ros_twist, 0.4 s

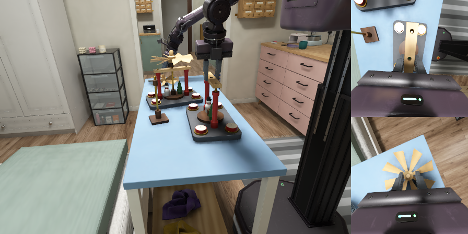R 592 -606 903, 43 -15 -89, -31 -95 1, 32. L 429 1 1004, -2 -20 -98, -100 1 2, 28. Base. Camera 595 684 1193, -5 -90 -44, -100 7 -4

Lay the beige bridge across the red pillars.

right_twist: {linear: {x: 0.000, y: 0.000, z: 0.000}, angular: {x: 0.00, y: 0.00, z: 0.00}}
right_gripper: {position: 0.032}
left_twist: {linear: {x: -0.002, y: 0.001, z: -0.023}, angular: {x: 0.00, y: 0.00, z: 0.00}}
left_gripper: {position: 0.018}
cmd_vel: {linear: {x: 0.000, y: 0.000}, angular: {z: 0.000}}
